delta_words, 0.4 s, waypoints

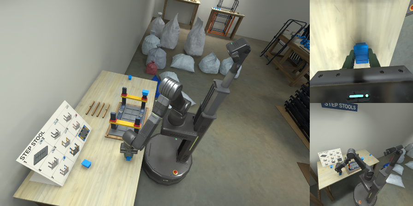R -15 1018 527, 0 100 0, 100 0 0, 33. Base. Camera 1047, 11 68 72, 99 -16 0

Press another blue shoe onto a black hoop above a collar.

R up 17 tipaway 0 close 33 B500500500
